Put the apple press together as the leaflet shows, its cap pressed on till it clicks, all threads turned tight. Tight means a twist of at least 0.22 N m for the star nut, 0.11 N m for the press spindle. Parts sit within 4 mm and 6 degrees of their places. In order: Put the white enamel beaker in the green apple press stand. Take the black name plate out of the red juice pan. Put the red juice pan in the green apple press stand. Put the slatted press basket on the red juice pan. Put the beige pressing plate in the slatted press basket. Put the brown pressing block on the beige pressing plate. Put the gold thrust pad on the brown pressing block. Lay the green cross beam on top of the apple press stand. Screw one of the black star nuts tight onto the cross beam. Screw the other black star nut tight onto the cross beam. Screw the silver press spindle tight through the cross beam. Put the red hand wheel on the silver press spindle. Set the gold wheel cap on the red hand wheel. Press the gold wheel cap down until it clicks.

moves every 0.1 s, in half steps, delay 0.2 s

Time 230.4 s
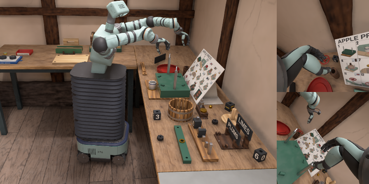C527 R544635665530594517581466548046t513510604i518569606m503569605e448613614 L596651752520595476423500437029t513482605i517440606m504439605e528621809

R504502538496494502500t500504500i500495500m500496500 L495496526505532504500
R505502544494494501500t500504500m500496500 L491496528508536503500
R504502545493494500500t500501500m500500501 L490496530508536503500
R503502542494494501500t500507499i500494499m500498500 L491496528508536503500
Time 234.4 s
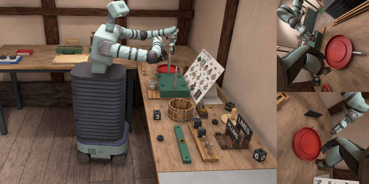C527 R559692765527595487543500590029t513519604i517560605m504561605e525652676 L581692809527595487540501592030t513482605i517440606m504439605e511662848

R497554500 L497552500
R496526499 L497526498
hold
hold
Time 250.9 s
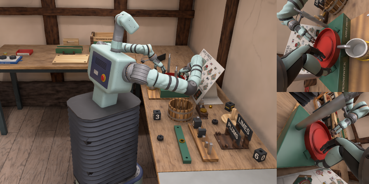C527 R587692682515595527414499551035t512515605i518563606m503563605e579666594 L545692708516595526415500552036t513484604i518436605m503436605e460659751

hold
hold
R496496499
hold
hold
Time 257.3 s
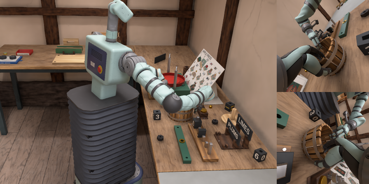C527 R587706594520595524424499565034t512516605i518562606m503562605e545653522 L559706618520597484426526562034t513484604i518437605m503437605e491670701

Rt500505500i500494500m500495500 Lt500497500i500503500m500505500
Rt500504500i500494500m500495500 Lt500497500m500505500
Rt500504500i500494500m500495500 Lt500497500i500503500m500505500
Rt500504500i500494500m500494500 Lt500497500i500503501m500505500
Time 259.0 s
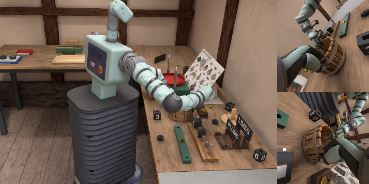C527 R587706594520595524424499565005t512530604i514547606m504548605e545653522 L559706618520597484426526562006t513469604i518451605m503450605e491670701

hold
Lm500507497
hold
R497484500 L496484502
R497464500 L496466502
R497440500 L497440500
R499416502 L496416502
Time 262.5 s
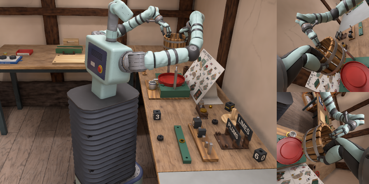C527 R580623683519595524423500564005t512530604i517547606m504548605e576615599 L552623708520597483426526562005t513468604i518451606m503450605e467625745

R500514500e504522508 L498512499e506518502
R500528500e509540512 L498528499e507534508
R502542501499500502500e513552510 L502542501499500502500e506544512
R502548501e515554506 L502550501e505548514
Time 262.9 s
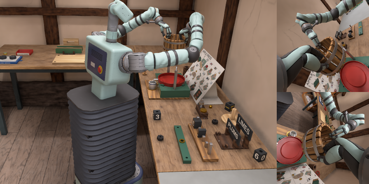C527 R580626684519595523424500564005t512530604i517547606m504548605e577617599 L552626708520597483426526562005t513469604i518451606m503450605e467626745

R498550499e516556502 L498550499e505552514
R497540498e515550504 L497540498e506546512
R495530496e514542505 L495530496e509540512
R495532496e514544505 L495530496e509542512
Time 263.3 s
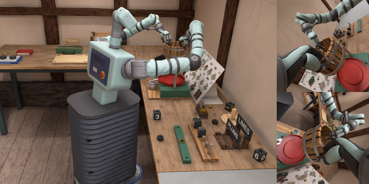C527 R581639684519596523424499564005t512530604i517547606m504548605e581632599 L553639708519597483426526562005t513469604i518451605m504450605e468639749

R497532498e514544505 L497532498e508542513
R498532499e515542506 L498532499e508540513
R497534498e516544505 L497534498e509542514
R495530496e516544505 L497532498e509542514
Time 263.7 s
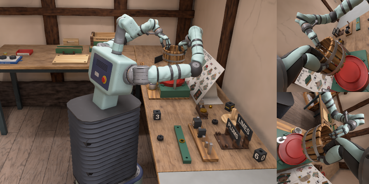C527 R581647684519595523424499564005t512530604i517546606m504548605e583640599 L552647708519597483426526562006t513469604i518451605m504450605e469646751

R495522494e515540506 L494522495e509536514
R494508495501500498500t504521491e512526507 L494508495500500497500e509524512
R494496495e505508504 L494496495
L492490497
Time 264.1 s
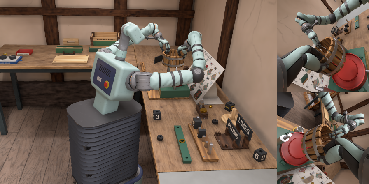C527 R580654684519595523424500564005t512529604i517546606m504548605e588650600 L552654708520597483426526562006t513469604i518451605m504450605e470655755

hold
hold
hold
R503516500 L504516501
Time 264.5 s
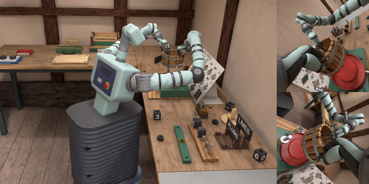C527 R579653683519595524423500564005t512530604i517547606m504548605e588649599 L551653707520596483426527562006t513469604i518451605m504450605e470655755

R504532498 L503532500
R501552498 L500552497
R498568496 L498568499
R497576498 L498574499
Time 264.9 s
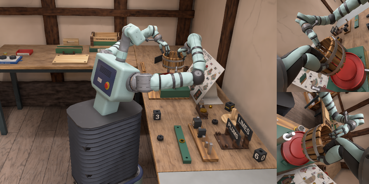C527 R580658684519595524424499564005t512530604i517547606m504548605e588652599 L552658708520596483426526562005t513469604i518451605m504450605e470657756

R498572499 L498572499
R498556499 L496558499
R497540498 L497538498
R498518496 L497518498
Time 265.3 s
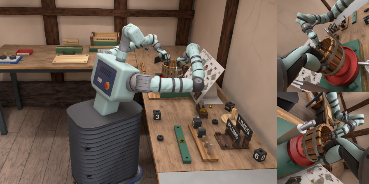C527 R580675684519595523424500564005t512530604i517547606m504548605e589663595 L552675708520596483426527562006t513469604i518451605m504450605e467668756

hold
R498498499
R498498499
R498498499 L497498500
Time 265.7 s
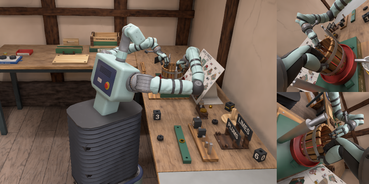C527 R580679683519595523424500564005t512530604i517547606m504548605e589666594 L552679707520596483426527562006t513469604i518451605m504450605e465671756

R494504498 L496504499
R492512497 L493510500
R494516498 L493514500
R497516498 L496516499
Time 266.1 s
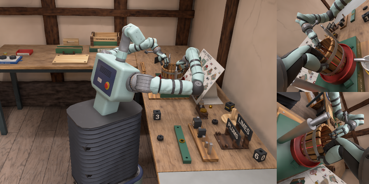C527 R580681683519595523424499564005t512530604i517547606m504548605e589668594 L552681708520596483426526562006t513469604i518451605m504450605e465672756

R498514499 L497514498
R498510499 L498510499
R500508497 L498508499
R500508497 L497508498
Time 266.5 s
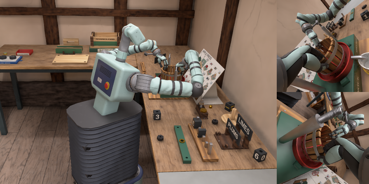C527 R580685683519595523424500564005t512530604i517547606m504548605e588670594 L551685708520596483426526562006t513469604i518451605m504450605e464674756

R497506498 L497504498
hold
hold
hold
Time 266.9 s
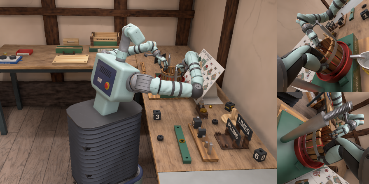C527 R579686683519595524424499564005t512530604i517546606m504548605e588671593 L552686707520596483426527562005t513469604i518451605m504450605e463676756

R500498500
Rt504517494i500487495m500495498 Lt503486495i499513495m500506498
Rt501506498i500495498m500498499 Lt501495498i500505498m500502499
Rt500499500i500501500m500501500 Lt500501500i500499500m500499500
R498496499t500499500m500501500 L497498500t500501500i500499500m500499500
Rt500498500i500502500m500502500 L498496499t500502500i500499500m500498500
R498496499t500498500i500502500m500502500 L498496499t500502500i500498500m500498500
Rt500495500i499506500m500505500 Lt500505500i500495500m500495500
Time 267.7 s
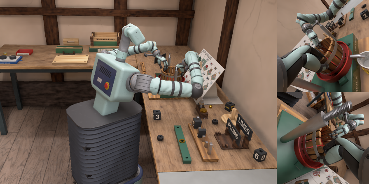C527 R580686683519595523424500564009t512527604i517549606m504549606e588671593 L551686707520596483426526562010t513471604i518449606m503448605e463676756

Rt501490500i500511499m500510500 Lt500511500i500490499m500490500
Ri501511499m500510500 Lm500492500
R498496499 Li500494500
Rt500498500
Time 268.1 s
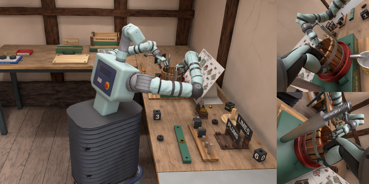C527 R580686683519595523424500564023t512521604i516556605m504556605e588671593 L551686708520596483426527562023t513478604i518442605m503441605e463676756

hold
R500498497 L500498497t500501501
hold
L500496497
hold
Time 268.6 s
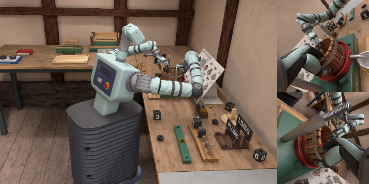C527 R580686683519595523424500564032t512517604i518562605m504561606e588671593 L552686707520596483426527562032t513483604i518438606m503438605e463676756

hold
R498476499t500495500i500505500m500505500 L498476499
R500454497t500491500i500509500m500509500 L497452500
R500438493501502498500 L493426502500498500500
R508434483501506498500 L486410509500496500500
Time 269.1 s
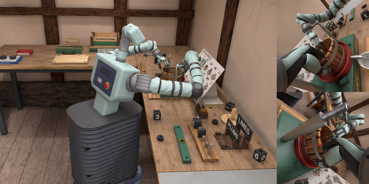C527 R580683683519595523424500564036t512515604i518564605m504564606e589668594 L552683707520596483426526562032t513483605i518438606m503438605e464672756

R529448461500512500500 L470410527501488498500
R547466440500520500500 L452420544500482497500
R556482427500524500500 L441436556498478499500
R561492421500526500500 L436450562498476499500
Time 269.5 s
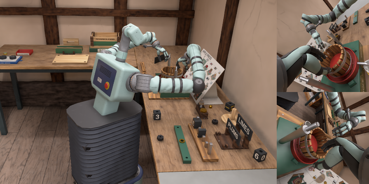C527 R585671677521595522428500570049t512508604i518570605m504570606e589661586 L547665712522596485422527557032t513483605i518438606m503438605e458660759

R564498418501528498500 L435458564498476499500
R566500417500528497500 L438466563498476499500
R566504417498528499500 L449474552500480497500
R564506418500528500500 L459482539501486498500
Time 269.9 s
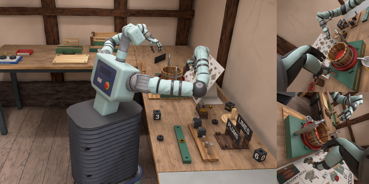C527 R597670662525595519442499581049t512508604i518570605m504570606e587660573 L535655724526596487415529544032t513483605i518438606m503438605e444655760

R565508419500528497500 L471488529500490500500
R565506419500528497500 L480492520500492500500
R565506419498528499500 L484494515500494500500
R564506418498528499500 L480490517500492500500
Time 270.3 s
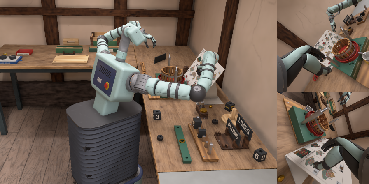C527 R612672644530595513460499592049t512508604i518570605m504570606e582658557 L526651734529595490411530533032t513483605i518438606m503438605e430650758

R562508419498528499500 L469488529500488500500
R561508421500528497500 L457482541498486499500
R556508427500524497500 L451480546500482497500e443474473
R549508437498522499500 L451480546501482498500e451486476
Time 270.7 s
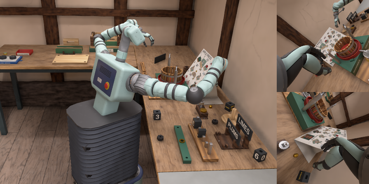C527 R627674626532595507481500598049t512508604i518570605m504570606e576654547 L522649739530595492409531527032t513483605i518438606m503438605e422647755

R549514437498522499500 L450482547500482500500e475524494
R556522432498524499500 L444480555498480499500e485556506
R557534430500524497500 L440480560500478497500e488558506
R550546435500522497500 L442478554501478498500
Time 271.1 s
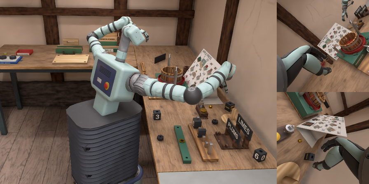C527 R640677610533594501499500600049t512508604i518570605m504570606e573653543 L512645749532595495406532514032t513483605i518438606m503438605e412646751

R539554447498518499500 L455482541500482500500
R522550467498512499500 L473488523500490500500
R509540484 L487494510502496501500
R501518496
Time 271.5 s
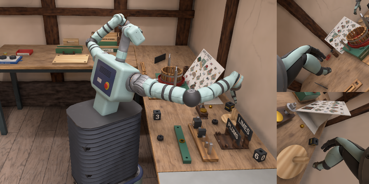C527 R652688595534594495516500599049t512508604i518570605m504570606e572657541 L500641761534594500406534499032t513483605i518438606m503438605e409656752

hold
hold
hold
hold
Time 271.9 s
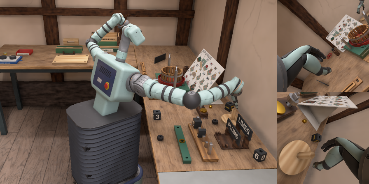C527 R653692594534594494517500599049t512508604i518570605m504570606e572658541 L499640762534594501406534498032t513483605i518438606m503438605e409656751

R497512500
R494526501502500501500
R494534501
R494536501
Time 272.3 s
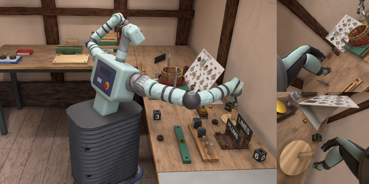C527 R653695594534594494517500599049t512508604i518570605m504570606e572659541 L499641762534594501406534498032t513483605i518438606m503438605e409656751

R496532499
R497522498
R497510500
hold
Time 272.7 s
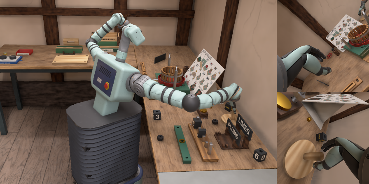C527 R652703594533594494517500599049t512508604i518570605m504570606e571662540 L499641762534594501406534498032t513483605i518438606m503438605e409656751

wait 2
Rt500506500i500494500m500495500
hold
Rt500506500m500495500
Rt500505500i500495500m500494500
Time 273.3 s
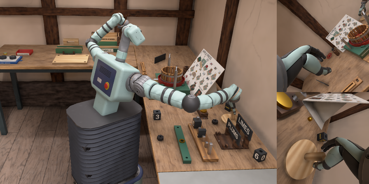C527 R652703595533594494517500599045t512511604i518568605m504568606e571663540 L499641762534594501406534498032t513483605i518438606m503438605e409656751

Rt500504500i500495500m500494500
Rt500504500m500494500
Rt500504500i500496500m500494500
Rt500504500i500496500m500494500
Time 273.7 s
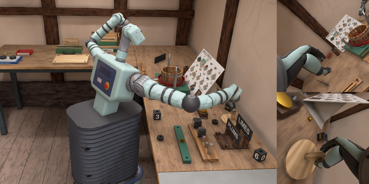C527 R652703595533594494517500599033t513516604i518562605m504562606e571663540 L499641762534594501406534498032t513483605i518438606m503438605e409656751

Rt500499500i500496500m500494500
Ri500496500m500494500
Rt500498500i500496500m500494499
Ri500496500m500499499
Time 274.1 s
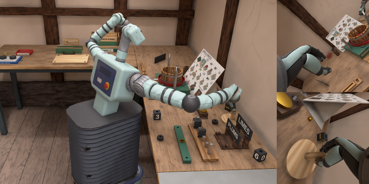C527 R652703595533594494517500599025t512518605i517557605m504554606e571663540 L499641762534594501406534498032t513483605i518438606m503438605e409656751

Ri500496500
Ri500496500
Rt500503500i500499500m500499500
Rt501511498i500496498m500497499
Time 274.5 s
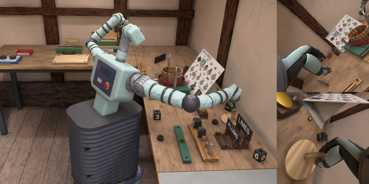C527 R652703595533594494517500599024t512516605i517553605m504552605e571663540 L499641762534594501406534498032t513483605i518438606m503438605e409656751

Rt502518496i500492497m500495498
Rt502519495i500490496m500494498
Rt501519495i499488496m500493498
hold
hold
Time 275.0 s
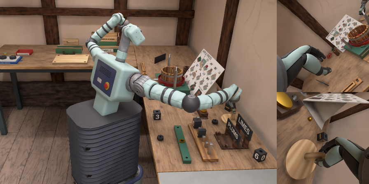C527 R652703595533594494517500599019t513520604i518552605m503551605e571663540 L499641762534594501406534498032t513483605i518438606m503438605e409656751

Rt502520495
hold
R498484499t502521494i500487495m501493497
R498464499
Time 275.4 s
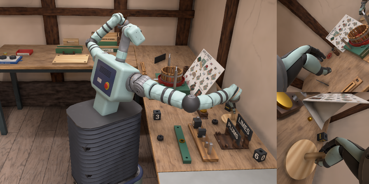C527 R652703595533594494517500599019t513519604i517552605m503550605e571663540 L499641762534594501406534498032t513483605i518438606m503438605e409656751

R496438499
R496410499 L496498499
R494394501
R492388504
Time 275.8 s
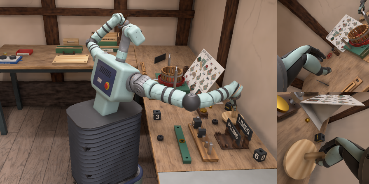C527 R652697595533594494517500599019t513520605i518552605m504551605e572660540 L499641762534594501406534498032t513483605i518438606m503438605e409656751

R488390509500498500500
R484392511
R479392514500498500500
R476392519500496500500
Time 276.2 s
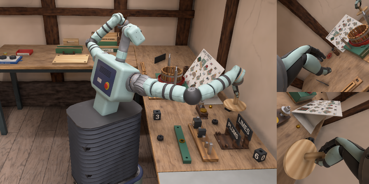C527 R651673596533594495517500599019t513520605i519552605m504551605e573652543 L499641762534594501406534498032t513483605i518438606m503438605e409656751

R468396526501494498500
R459404535501492498500
R451412543500490500500
R442424551500488500500
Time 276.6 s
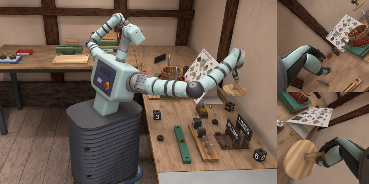C527 R646650600534594496514500599019t513520605i519552605m504551605e576647550 L499641762534594501406534498032t513483605i518438606m503438605e409656751

R434438558500488500500
R427456565500486500500
R422472569500484500500
R420486570502484501500
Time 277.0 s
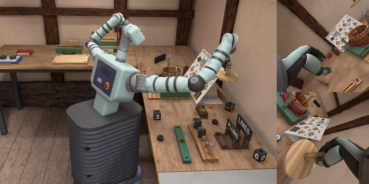C527 R634634612534594498505500600019t513520605i519552605m504551605e579641556 L499641762534594501406534498032t513483605i518438606m503438605e409656751

R420494570502484501500
R420498570502484501500
R419498572502484501500
R419498572502484501500
